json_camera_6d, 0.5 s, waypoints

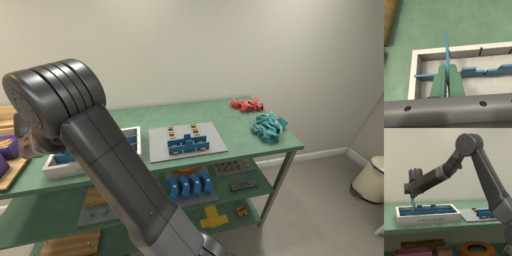R -513 15 747, -19 11 98, 97 -14 20, 4. Base. Camera 595, 0 -82 -58
{"arm": {"position": [-0.513, 0.015, 0.747], "rotation": [-0.159, -0.984, 0.083, 0.969, -0.139, 0.203], "gripper": 0.004}, "base": [0.000, 0.000, 0.000]}

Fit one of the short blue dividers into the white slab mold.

{"arm": {"position": [-0.512, 0.036, 0.763], "rotation": [-0.158, -0.984, 0.083, 0.969, -0.139, 0.202], "gripper": 0.000}, "base": [0.000, 0.000, 0.000]}
